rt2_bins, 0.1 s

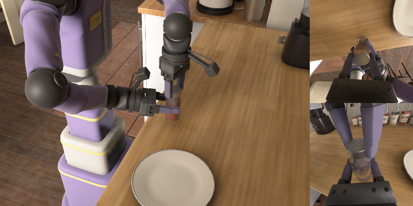R 363 -120 71, 92 35 -14, 36 -93 0, 38. L 362 -122 122, 0 0 -100, -33 -94 0, 37. Camera 550 -760 618, -28 72 -63, 93 36 0

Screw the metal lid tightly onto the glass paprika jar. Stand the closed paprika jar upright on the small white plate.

0 128 128 128 128 128 128 254 128 128 128 128 128 128 0
